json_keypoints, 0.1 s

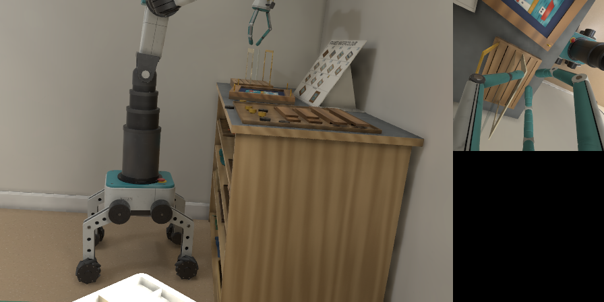R 495 90 1025, -11 3 -99, -97 21 12, 26, tips 0 -16 200, 18 11 199, -18 11 199. Base. Camera -105 -1951 1016, 24 94 -23, 97 -22 8
{"arm": {"points": [508.1, 86.5, 1143.8, 517.0, 85.2, 1021.9, 472.2, 94.8, 1027.2], "thumb": [0.0, -16.4, 199.7], "index": [17.9, 10.6, 199.3], "middle": [-18.4, 10.8, 199.4]}, "base": [0.0, 0.0, 0.000]}

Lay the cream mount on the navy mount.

{"arm": {"points": [511.5, 157.5, 1144.3, 524.3, 155.9, 1023.6, 488.7, 162.5, 1025.2], "thumb": [0.0, -8.4, 196.7], "index": [10.9, 6.6, 196.3], "middle": [-11.4, 6.8, 196.4]}, "base": [0.0, -0.2, 0.000]}
